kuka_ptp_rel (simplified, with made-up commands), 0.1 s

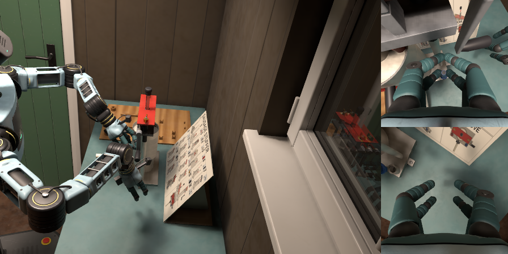R joints 92 66 -95 114 -102 70 -55, 506 -251 908, 33 9 -94, 26 -97 0, 34, tips 19 -25 131, 19 25 131, -19 25 131, -19 -25 131. L joints 83 21 -83 106 -131 70 -33, 523 -73 969, 59 -36 -72, -53 -85 -1, 0, tips 19 6 130, 19 -7 130, -19 -12 131, -19 10 131. Torso joints 641. Base. Camera 263 -1161 1870, 34 75 -57, 94 -33 13

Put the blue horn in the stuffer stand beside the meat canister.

R: GRIP(34.4)
L: PTP_REL {A1 -0.08, A2 -0.10, A3 -0.11, A4 -0.14, A5 -0.13, A6 -0.10, A7 0.04}
